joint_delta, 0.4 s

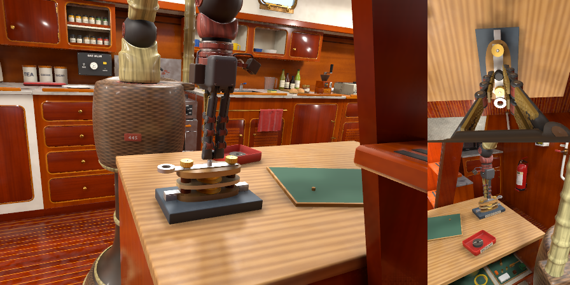R joints -21 35 26 71 0 48 93, 674 242 125, 0 -1 -100, 95 31 0, 17. Torso joints 328. Base. Camera 1246 191 285, -96 10 -25, 9 99 6

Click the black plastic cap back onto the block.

R500506502498500494500483 B500500500
